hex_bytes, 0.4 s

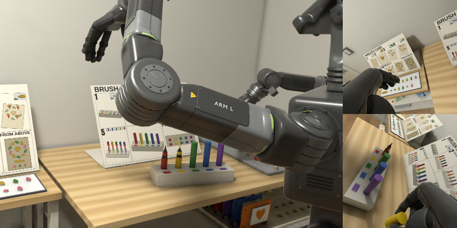R 260 396 1367, -1 100 0, -99 -1 -12, 7, tips 15 29 124, 16 59 125, 7 44 63, -10 41 57, -22 41 52. L -132 125 977, 0 100 0, 81 0 -58, 96, tips 15 12 123, 21 -106 124, 4 -106 125, -13 -107 122, -28 -104 102. Base. Camera 543, 2 25 97, 100 -8 0

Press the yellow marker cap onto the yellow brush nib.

9D2C2C6E07EC7F99E7FFF8008008008008008008008008007F580E7F28008008007FA7FB804800800800000800800800800800800800800800800800800800800800800800800
